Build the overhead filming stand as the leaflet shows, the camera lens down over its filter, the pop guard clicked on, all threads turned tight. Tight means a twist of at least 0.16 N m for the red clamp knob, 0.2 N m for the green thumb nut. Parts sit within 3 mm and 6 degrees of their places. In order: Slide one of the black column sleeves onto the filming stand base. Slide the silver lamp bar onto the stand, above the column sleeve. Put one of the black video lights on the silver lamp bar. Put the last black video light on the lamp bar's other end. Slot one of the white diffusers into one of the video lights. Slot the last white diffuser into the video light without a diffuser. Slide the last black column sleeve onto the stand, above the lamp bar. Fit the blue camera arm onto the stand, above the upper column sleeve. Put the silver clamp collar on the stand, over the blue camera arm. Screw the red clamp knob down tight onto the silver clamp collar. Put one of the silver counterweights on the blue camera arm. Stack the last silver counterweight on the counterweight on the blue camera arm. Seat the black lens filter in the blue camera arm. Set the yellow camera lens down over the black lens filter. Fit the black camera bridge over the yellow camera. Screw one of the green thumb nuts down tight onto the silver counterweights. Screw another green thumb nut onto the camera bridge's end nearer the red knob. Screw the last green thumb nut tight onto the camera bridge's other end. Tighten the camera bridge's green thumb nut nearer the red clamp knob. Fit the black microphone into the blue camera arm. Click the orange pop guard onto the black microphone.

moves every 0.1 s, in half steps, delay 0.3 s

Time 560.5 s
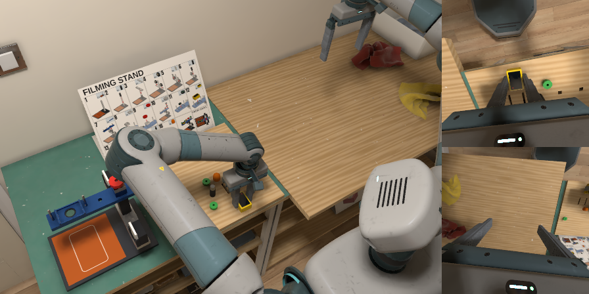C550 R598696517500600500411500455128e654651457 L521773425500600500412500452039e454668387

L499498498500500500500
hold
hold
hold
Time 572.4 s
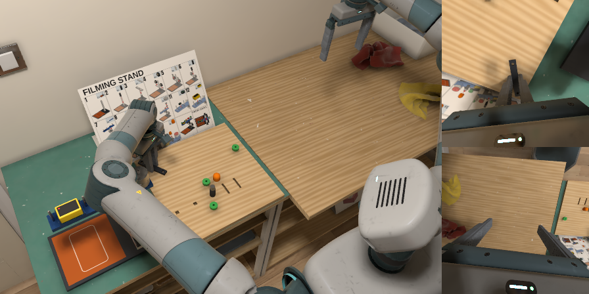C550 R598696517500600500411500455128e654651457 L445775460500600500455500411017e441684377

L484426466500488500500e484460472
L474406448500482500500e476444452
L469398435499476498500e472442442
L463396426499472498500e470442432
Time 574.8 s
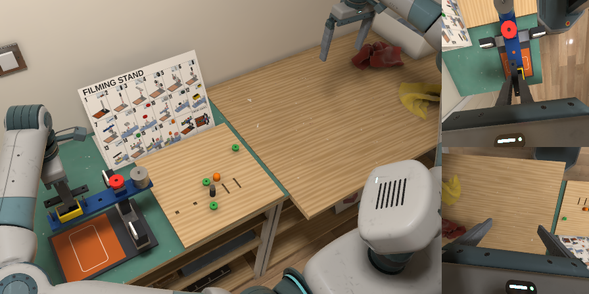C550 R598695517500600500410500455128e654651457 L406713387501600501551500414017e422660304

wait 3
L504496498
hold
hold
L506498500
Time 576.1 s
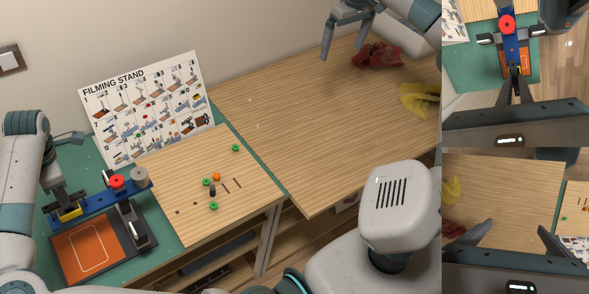C550 R598696517500600500411500455128e654651457 L406714386500600500552500415017e422661303

L502518499
L504518498
L504518498
L504512498
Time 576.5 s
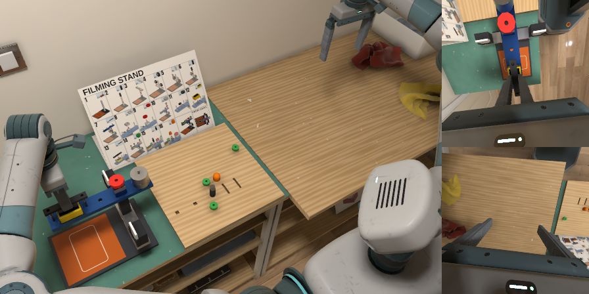C550 R598696517500600500411500455128e654651457 L405717386500600500552500415017e421662303

hold
L501500497
hold
hold
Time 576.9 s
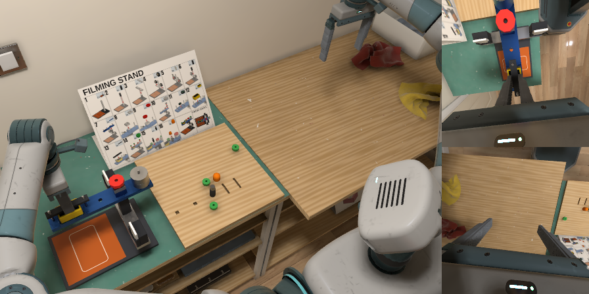C550 R598696517500600500411500455128e654651457 L406720386500600500552500415017e421664302

L502498499500500500513
hold
hold
hold
hold
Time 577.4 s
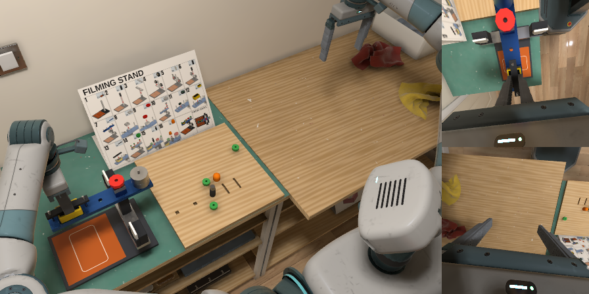C550 R598696517500600500411500455128e654651457 L406720386500600500552500415029e421664302

hold
L504486498
L509472501501502502500
L530456509501504502500
L555448518500506500500e511464521
L585452532500510500500e513458531
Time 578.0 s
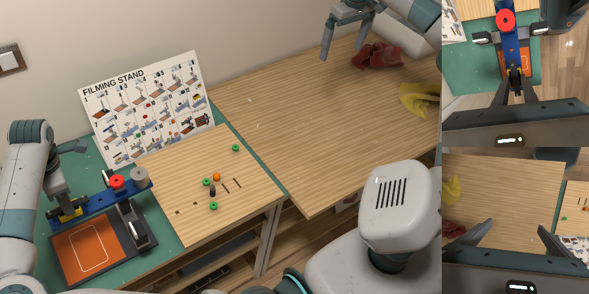C550 R598696517500600500411500455128e654651457 L406719386500600500552500414030e421663302

L607462540500512500512e513460538
L620474544500514500500e514462544
L625482546500514500500e516462550
L627488545499514498500e518460555
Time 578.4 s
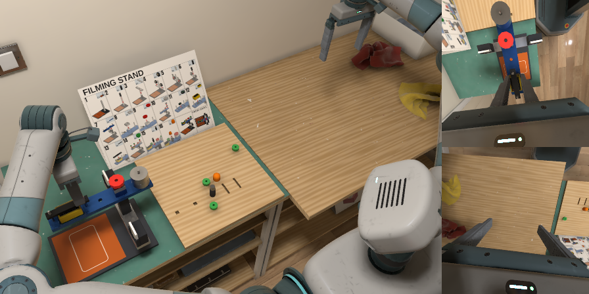C550 R598695517500600500411500455128e654651457 L418711391499600500547500412038e423657306

L627494545501514497500e519464561
L625500546501516497500e520466565
L624508544501516497500e523468571
L617528543501514497500
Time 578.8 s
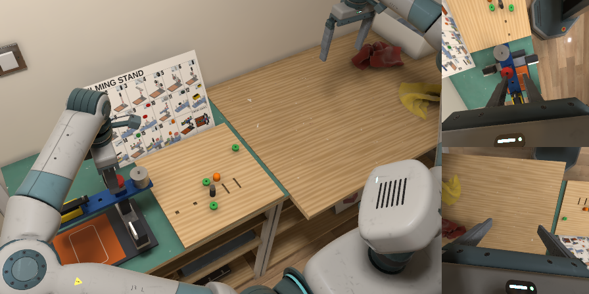C550 R598696517500600500411500455128e654651457 L439709399499600500540500408042e426650315

L609552539501512497500
L597578536501510497500
L587592531501510497500
L581600529501510497500e512518577
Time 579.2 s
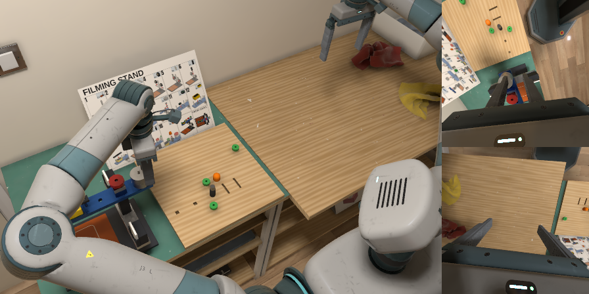C550 R598696517500600500411500455128e654651457 L460713406499600500532500405042e430645326

L579602528502510499500
L581602527502510499500
L578602526502508499500
L578602526502508499500
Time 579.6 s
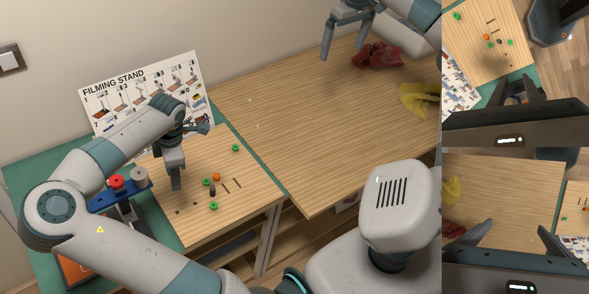C550 R598696517500600500411500455128e654651457 L474730412500600500526500403042e432648339

L576602527501510497500e528536594
L573596526501510497500
L564586523502508499500
L550566516
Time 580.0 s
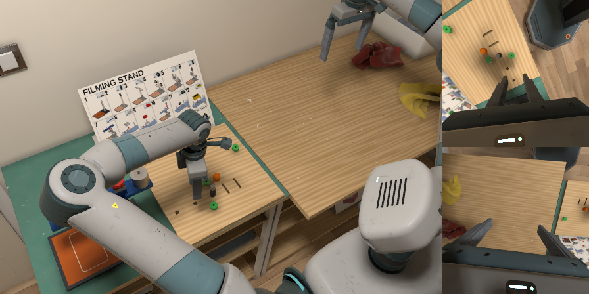C550 R598696517500600500411500455128e654651457 L488748417500600500521500402042e436653355

L532544510502504499500
L517522504
L506508500
hold
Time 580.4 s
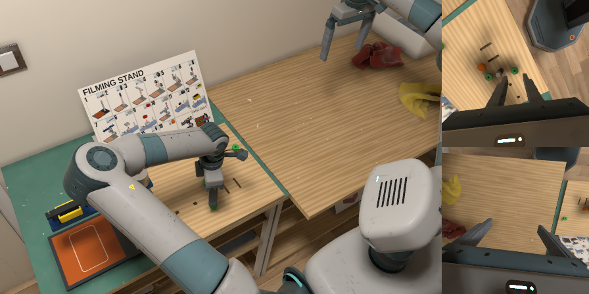C550 R598696518500600500411500455128e654651457 L497761421500600500517500401042e441658367

hold
hold
hold
L499498498
L497498499
